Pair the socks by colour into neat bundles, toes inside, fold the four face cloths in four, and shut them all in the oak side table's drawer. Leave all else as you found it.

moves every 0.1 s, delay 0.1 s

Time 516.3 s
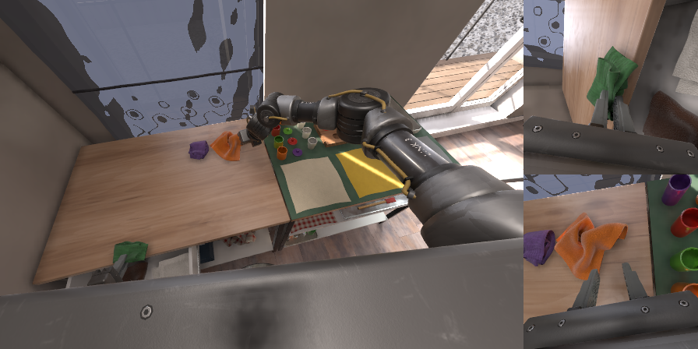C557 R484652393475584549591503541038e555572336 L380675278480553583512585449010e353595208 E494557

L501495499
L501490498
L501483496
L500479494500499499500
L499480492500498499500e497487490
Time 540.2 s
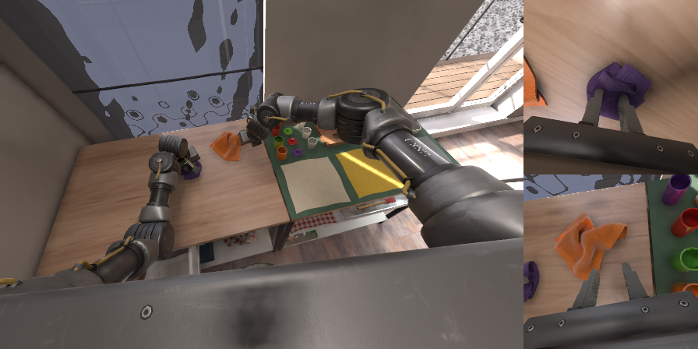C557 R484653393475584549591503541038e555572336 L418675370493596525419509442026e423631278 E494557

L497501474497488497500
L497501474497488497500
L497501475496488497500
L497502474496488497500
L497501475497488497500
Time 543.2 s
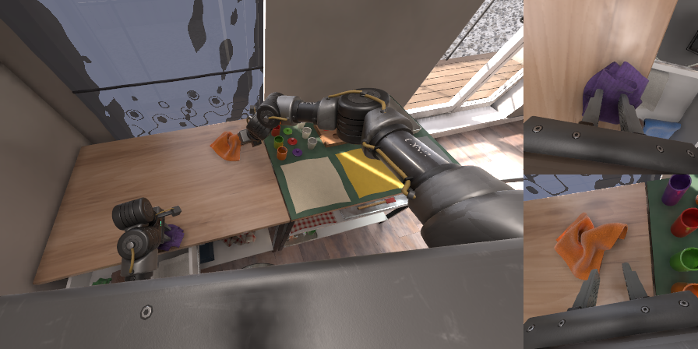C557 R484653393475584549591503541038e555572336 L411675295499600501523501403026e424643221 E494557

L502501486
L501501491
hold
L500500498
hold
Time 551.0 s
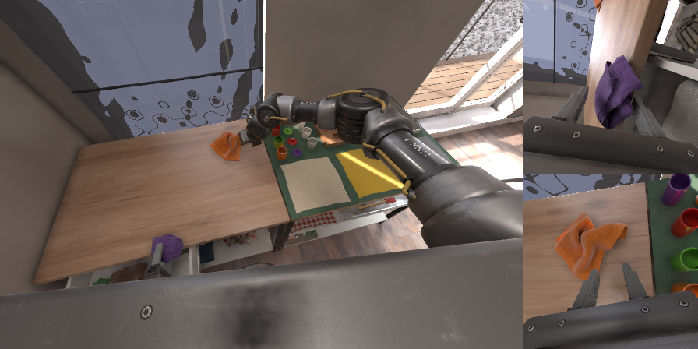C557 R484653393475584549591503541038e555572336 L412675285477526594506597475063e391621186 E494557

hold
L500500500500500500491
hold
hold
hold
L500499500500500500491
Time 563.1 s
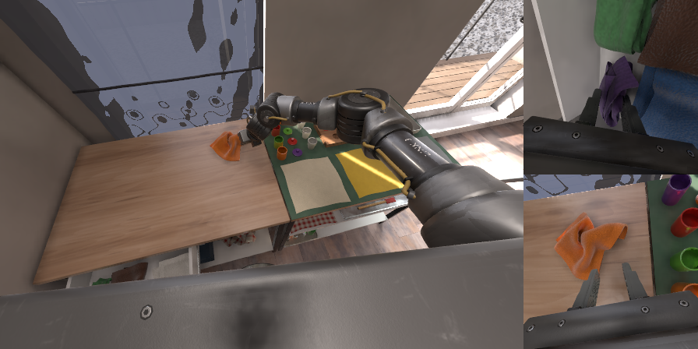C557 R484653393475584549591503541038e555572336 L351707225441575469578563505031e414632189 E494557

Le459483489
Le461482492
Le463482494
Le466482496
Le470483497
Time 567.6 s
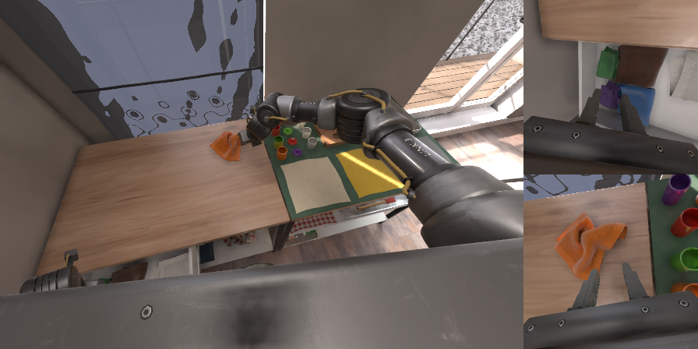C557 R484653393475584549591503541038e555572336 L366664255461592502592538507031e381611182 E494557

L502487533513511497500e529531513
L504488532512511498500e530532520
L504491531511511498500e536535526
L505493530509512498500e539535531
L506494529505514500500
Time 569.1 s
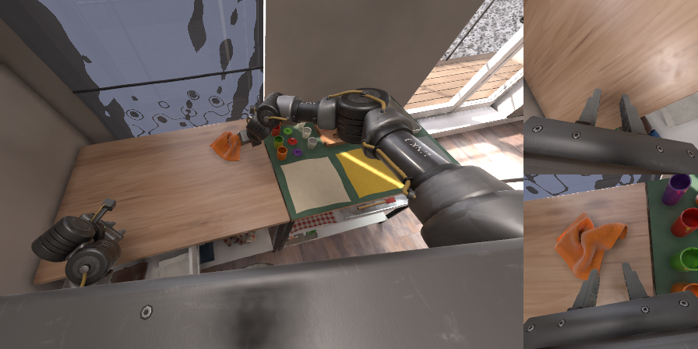C557 R484653393475584549591503541038e555572336 L380654300480591537573539444031e393634216 E494557

L521496529498517503500
L522496529498517503500
L523497529498516502500
L525497528498516502500
L526497528498516503500e504502530
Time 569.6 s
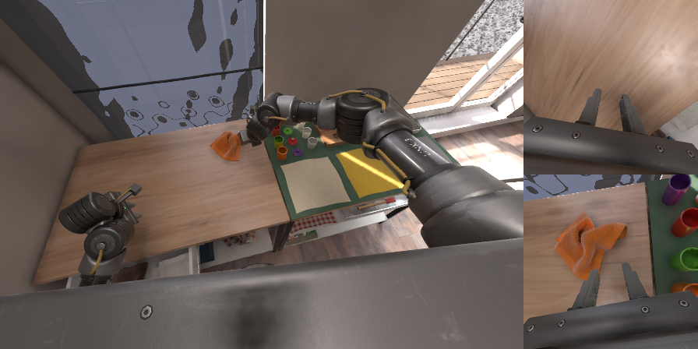C557 R484653393475584549591503541038e555572336 L392653315486591538552540424031e393636230 E494557

L527497529498516503500e505502530
L528498529498516503500e510502531
L530498529498517502500e514503531
L531498528498517502500
L532498528498517503500
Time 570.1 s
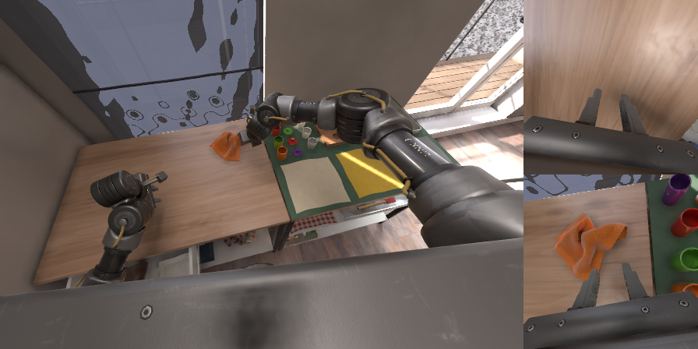C557 R484653393475584549591503541038e555572336 L407652330492592538525538411031e398636246 E494557

L533498528498516503500
L534498528498516503500
L534499527498516502500
L531500524498514502500
L527500521499512502500
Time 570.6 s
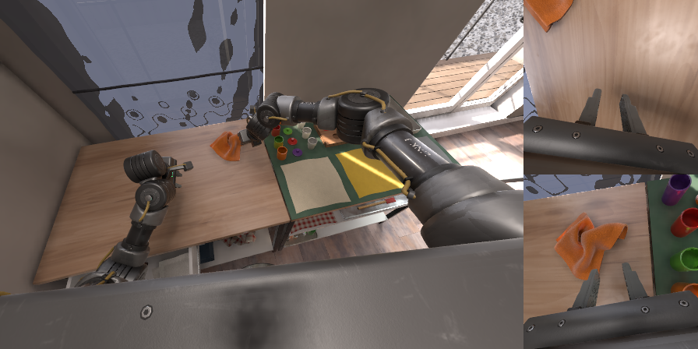C557 R484653393475584549591503541038e555572336 L423651344498594535498535406031e409636261 E494557

L520499515499509501500
L514499510500506501500
L507499505500503500500
hold
hold
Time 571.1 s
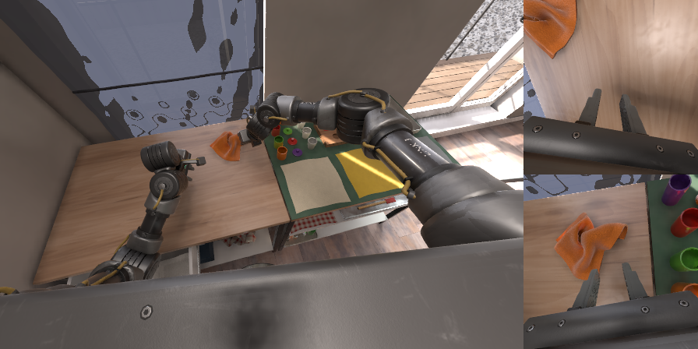C557 R484653393475584549591503541038e555572336 L430651348500594534488534407031e414636266 E494557

hold
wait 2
R503500500 B500500502
R504500500500501500500 L498500498 B500500505
R505500500 L496500497500499500500 B500500509
R506500500500501500500 L493500496500498500500 B500500512
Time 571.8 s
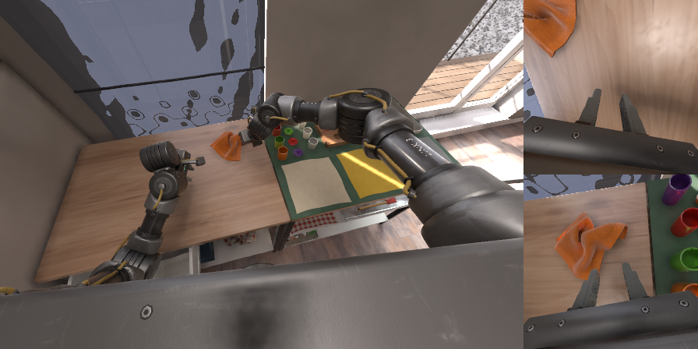C557 R485653393475584549592504540038e555572336 L429651348500594534489534407031e414636265 E494557

R509500501500501500500 L493500496 B500500515
R512500501500502500500 L493500496500499500500 B500500517
R516499501500503500500 L494500497500499500500 B500500520
R519500501500503500500 L495500497500498500500 B500500521
R521500501500504500500e516497501 L495500497 B500500523
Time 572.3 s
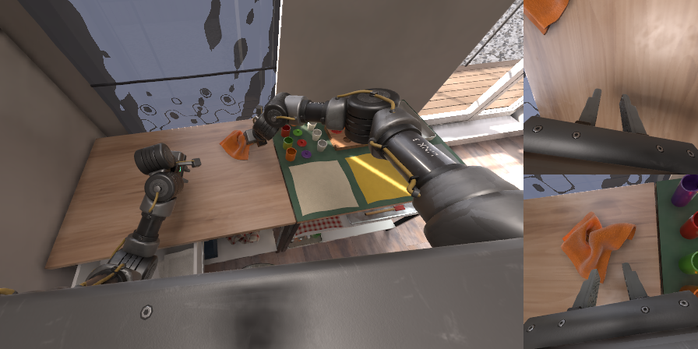C557 R492653393477584550593504537038e562572336 L426651346499594534491534406031e412636264 E494557

R523500501500504500500e517495501 L496500498 B500500523
R525499501500504500500e520497500 L498500499 B500500523
R527500500500504500500 B500500522
R527500499500504500500 B500500521
R526500499500504500500 L502499501 B500500519
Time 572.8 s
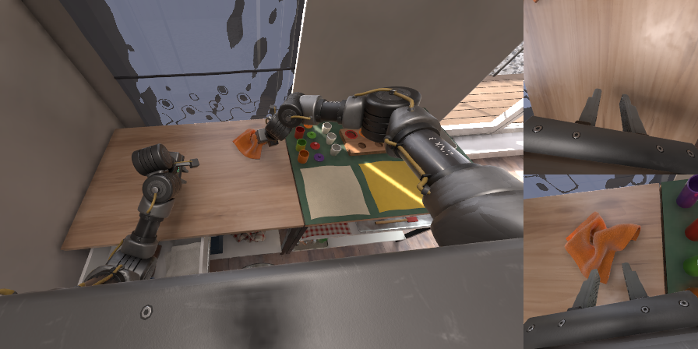C557 R505652394481584551595504530038e572571336 L425651346499594534492534406031e412636263 E494557

R524500499500504500500 L503500502 B500500517
R523501498500504500500 L504500502500501500500 B500500514
R520500498500504500500 L505500502 B500500511
R518500499500503500500e511495499 L506499503500501500500 B500500508
R514499499500502500500e509496499 L506500504500501500500 B500500505
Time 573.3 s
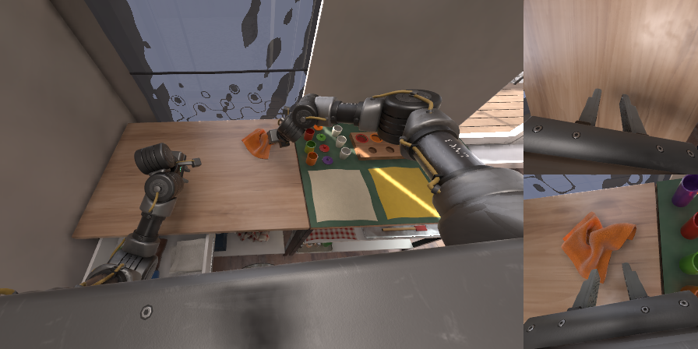C557 R516653393484584553597504523038e581571334 L427651347499594534491534406031e413636264 E494557

R511499499500502500500 L506500504500502500500
R509501498 L507500503
R507500499500501500500 L506499503500501500500
R504500500
R502500500 L502500501
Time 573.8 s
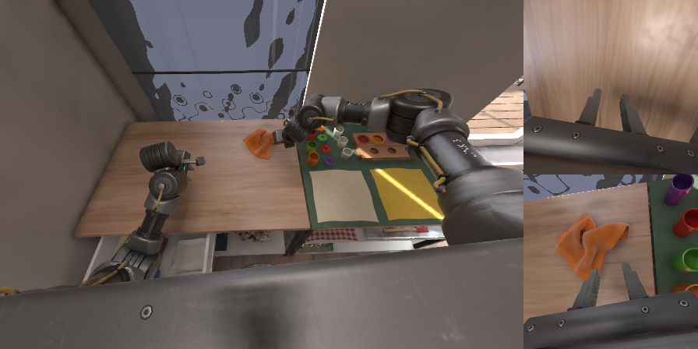C557 R520653392485584553598504521038e584571334 L430651348500594534489534407031e414636266 E494557

Le497499501
hold
hold
hold
R496503499499502500500
R492506498499505500497
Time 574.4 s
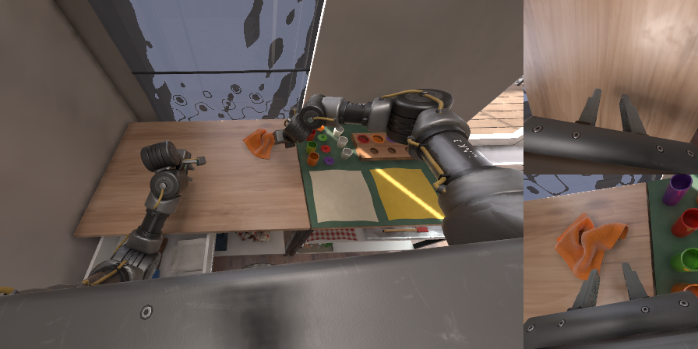C557 R520653392486584553598504521038e584571334 L430651348500594534489534407031e414635266 E494557

R486511497498509499500
R482515497497513498500
R478518495496515498500
R478518495496515498500
R478518495496515499500
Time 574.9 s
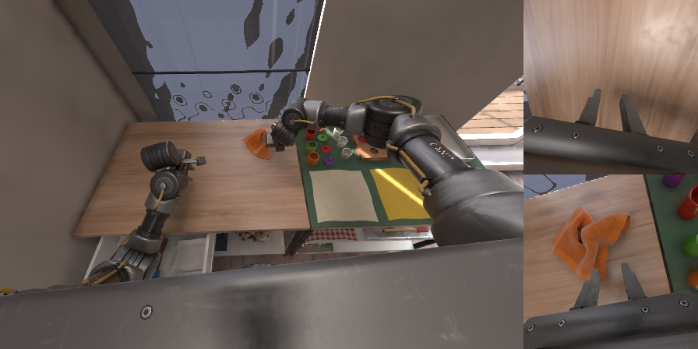C557 R512660391497586550600502501035e566577334 L430651348500594534489534407031e414635266 E494557

R480517495496514499500
R484513496497511499500
R489508497498508499497
R495504498
hold
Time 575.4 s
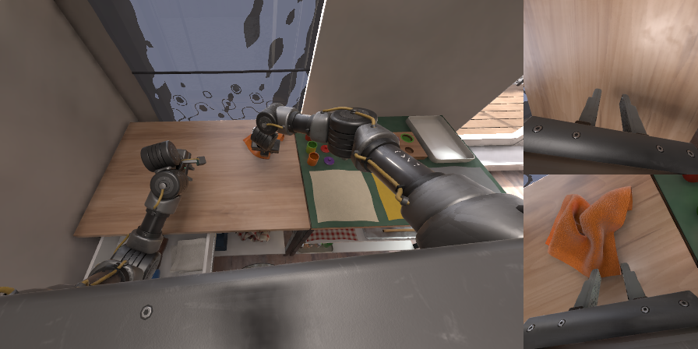C557 R504667389508589545598500481035e550582332 L430651348500594534489534407031e414635266 E494557

hold
hold
hold
hold
R500500500
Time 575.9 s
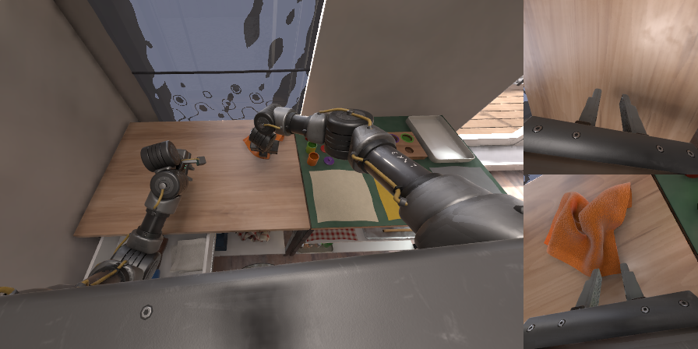C557 R504667389508589545598500481032e550582332 L430651348500594534489534407031e414635266 E494557

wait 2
R499503501
R499506502
R499510503
R498513505
R498514505500501500500e486504496
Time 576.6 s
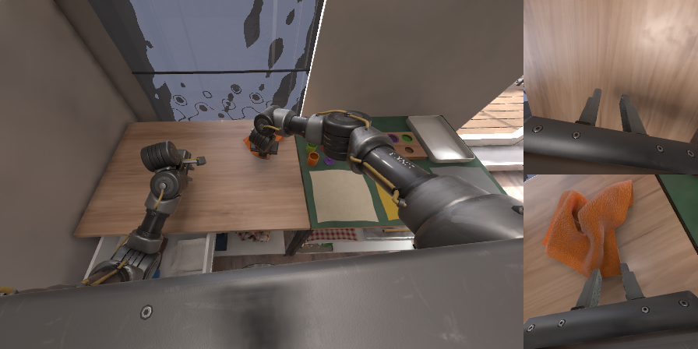C557 R503670390508589545598500481032e547584331 L430651348500594534489534407031e414635266 E494557

R498514505
R498511504
R499509502
R500504501
R500501501
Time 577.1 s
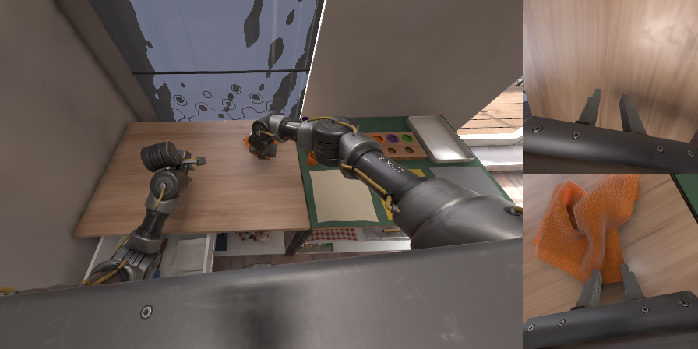C557 R502676392509589544598500480032e542586329 L430651348500594534489534407031e414635266 E494557

hold
hold
hold
R500501500
hold
hold
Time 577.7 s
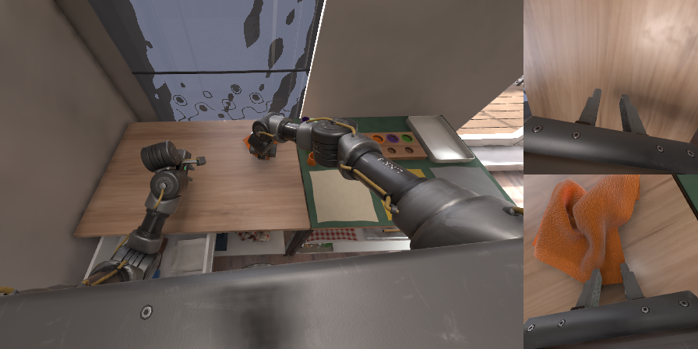C557 R502676392509589545598500480032e542586329 L430651348500594534489534407031e414635266 E494557

hold
R500501500
hold
R500501499
hold
hold
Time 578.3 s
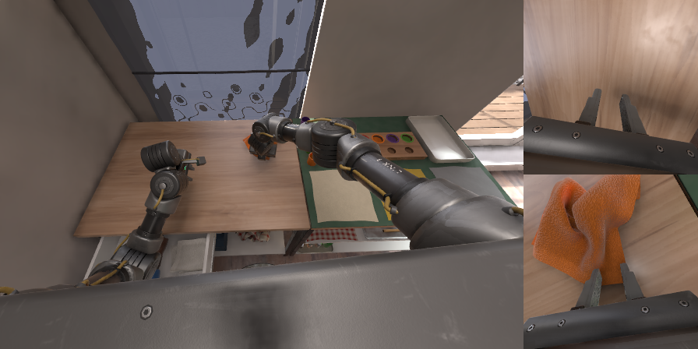C557 R502677392509589545598500480032e542586329 L430651348500594534489534407031e414635266 E494557

hold
R500501500
R500502500
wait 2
R500501500500500500497
hold
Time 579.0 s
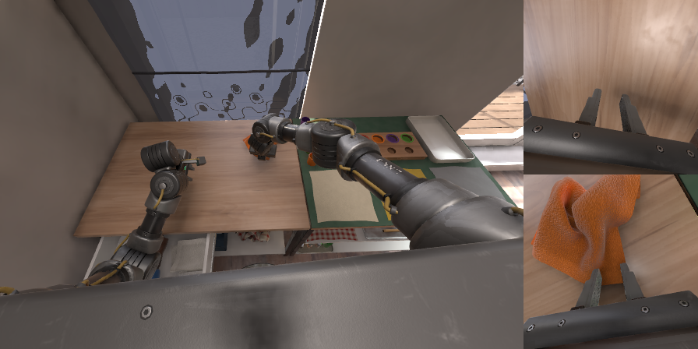C557 R502677392509589545598500480031e542587329 L430651348500594534489534407031e414635266 E494557

hold
hold
R500501500500500500497
hold
R501501500499500500497
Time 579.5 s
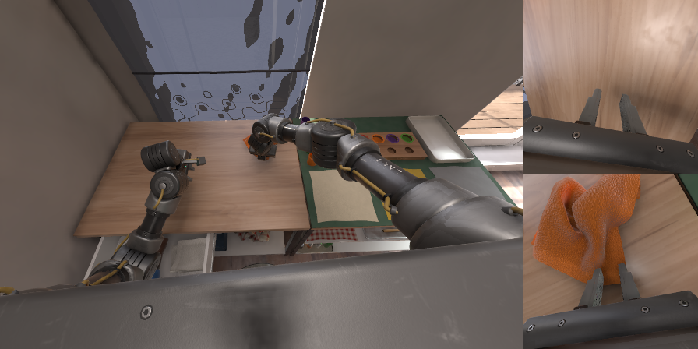C557 R502677392509589545598500480026e542587329 L430651348500594534489534407031e414636266 E494557

hold
hold
hold
R500501500500500500497
hold
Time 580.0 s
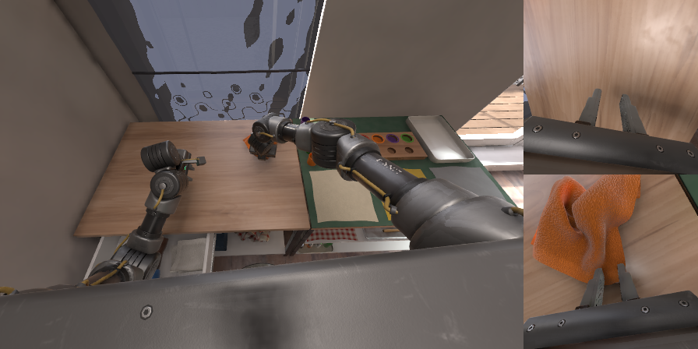C557 R502677392509589544598500480021e542586329 L430651348500594534489534407031e414635266 E494557

hold
hold
R501501500500500500497
hold
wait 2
R500502500500500500491
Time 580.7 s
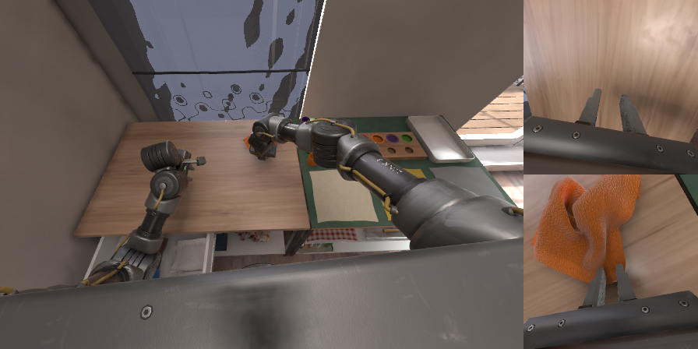C557 R502677392509589544598500481018e542586329 L430651348500594534489534407031e414636266 E494557

R500502500500500500491
R500501499500500500495
hold
hold
hold
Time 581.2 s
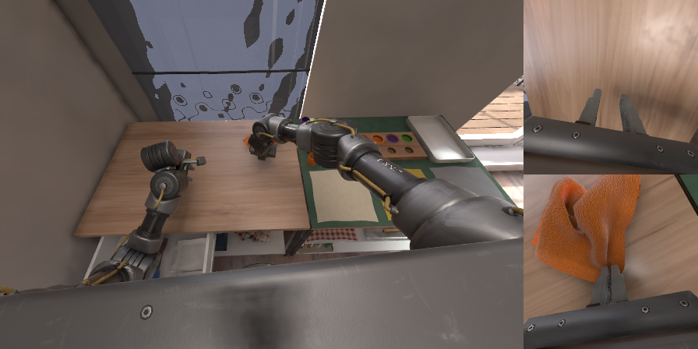C557 R502677392509589545598500481004e542586329 L430651348500594534489534407031e414636266 E494557

hold
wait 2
Re504510497
Re508516495
Re510520493
Re510520492
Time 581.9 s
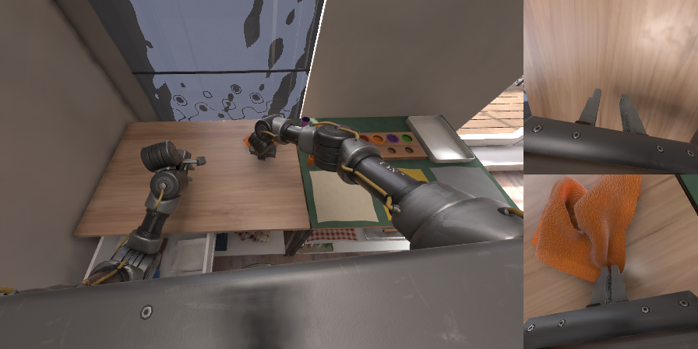C557 R502677392509589544598500481004e545591327 L430651348500594534489534407031e414635266 E494557

Re509520491
Re508520490
Re507521489
Re506522488
Re505522487
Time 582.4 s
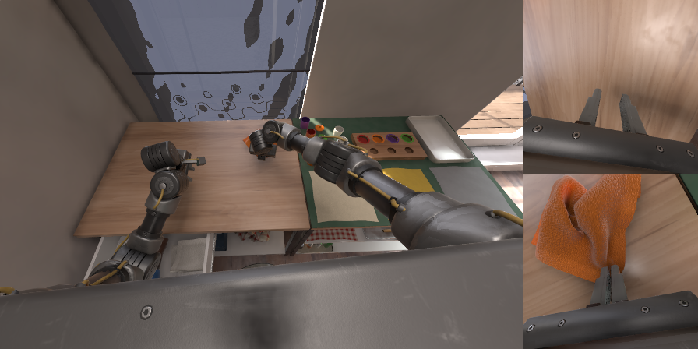C557 R502677392509589544598500481004e549601322 L430651348500594534489534407031e414636266 E494557

Re504521486
Re502520485
Re500519485
Re499518485
Re497517486
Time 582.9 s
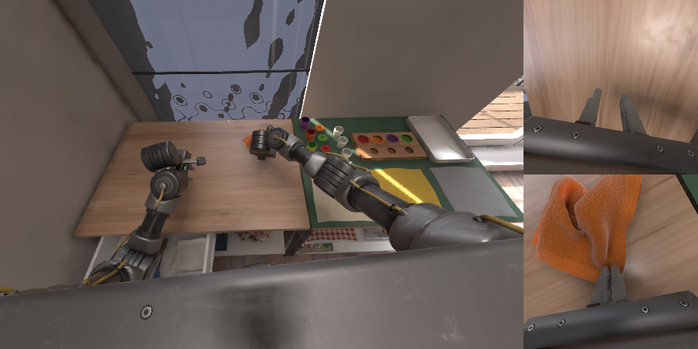C557 R502677392508589544598500481004e549611315 L430651348500594534489534407031e414636266 E494557

Re496515486
R501500499e497512488
R502498497e501509492
R503495494500500499500
R504493490
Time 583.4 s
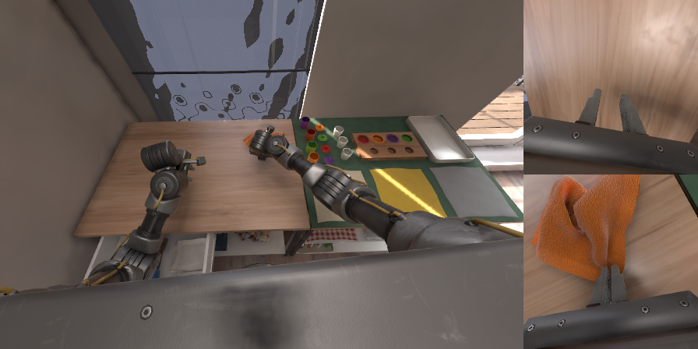C557 R503676391509589544598500481004e550616310 L430651348500594534489534407031e414635266 E494557

R503493486500499500500
R504496482500498500500
R506499480500497499500
R506500480
R506500479500498500500
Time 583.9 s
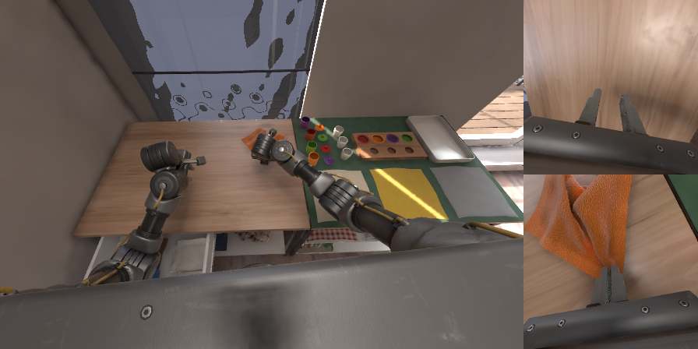C557 R505674382508589545599499484004e556622304 L430651348500594534489534407031e414635266 E494557

R506500479500497500500
R506500479500497500500
R506499479500497500500
R505500478500497500500
R506500478500497500500
